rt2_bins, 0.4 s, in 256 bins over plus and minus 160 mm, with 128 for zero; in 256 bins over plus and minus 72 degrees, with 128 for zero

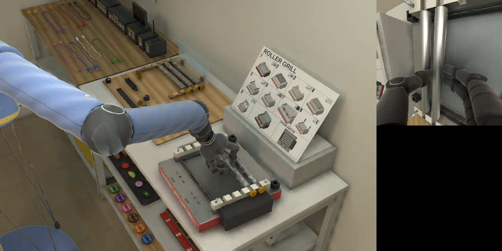R 719 -684 989, 47 -9 -88, -86 17 -48, 20, tips 0 -25 176, 15 18 178, -15 18 177. Base. Camera -150 -1535 2160, 48 61 -63, 78 -62 0

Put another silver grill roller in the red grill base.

0 129 128 130 128 128 128 215 128 127 128 128 130 128 128 130 128 128 128 128
